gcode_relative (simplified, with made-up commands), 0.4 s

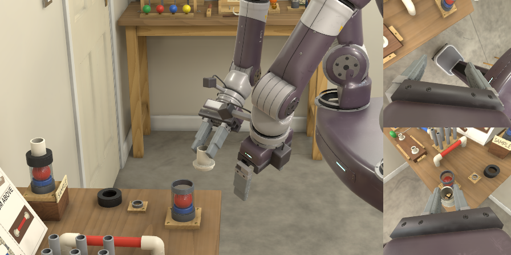R 408 -134 152, 54 55 -64, 71 -71 0, 32. L 340 140 216, 0 -43 -90, -79 -56 26, 94. Camera 596 1202 789, -11 -91 -40, -99 13 -2

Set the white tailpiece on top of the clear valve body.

T1 G91 G1 X16.2 Y17.0 Z2.4 A0.0 B0.0 C0.0 S22.0
T2 G91 G1 X-0.4 Y0.0 Z0.1
